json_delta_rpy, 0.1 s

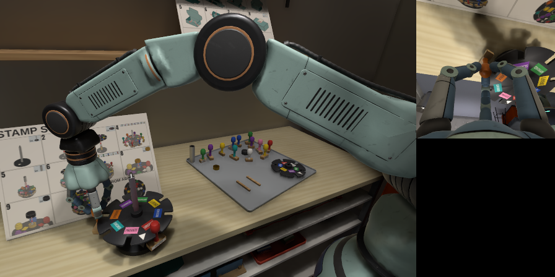R 517 396 98, 0 0 -100, -56 -83 0, 19, tips 0 -17 146, 14 8 146, -15 9 146. Base. Camera 21 451 493, 69 -60 -41, -65 -76 3

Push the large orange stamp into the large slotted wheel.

{"arm": {"position": {"x": -3.4, "y": -4.3, "z": -0.2}, "rotation": {"roll": 0.0, "pitch": 0.0, "yaw": 0.5}, "grip": 0.03}}
